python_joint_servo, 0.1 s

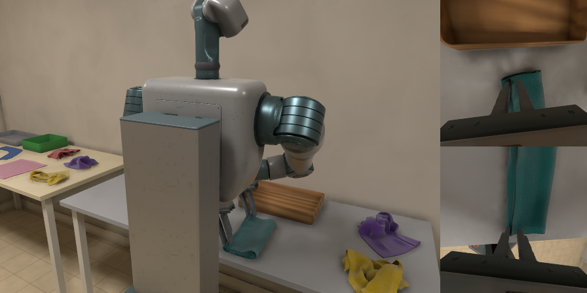R joints 60 -7 -113 105 -114 99 -58, 293 53 842, 0 -35 -94, -3 -94 34, 21. L joints 72 30 -111 99 -106 45 -104, 533 54 842, 0 -34 -94, 3 -94 34, 20. Torso joints 860. Base. Camera -666 -417 1532, 85 45 -28, 47 -88 1
right.servo_j([1.047, -0.116, -1.965, 1.824, -1.992, 1.733, -1.017])
right.gripper.move(0.021)
left.servo_j([1.254, 0.517, -1.931, 1.728, -1.858, 0.793, -1.819])
left.gripper.move(0.020)
torso.move(0.860)
base.move(0.000, 0.000, 0.000)

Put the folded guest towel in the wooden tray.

right.servo_j([1.056, -0.133, -1.947, 1.821, -1.971, 1.748, -1.013])
right.gripper.move(0.025)
left.servo_j([1.273, 0.539, -1.932, 1.750, -1.842, 0.797, -1.827])
left.gripper.move(0.025)
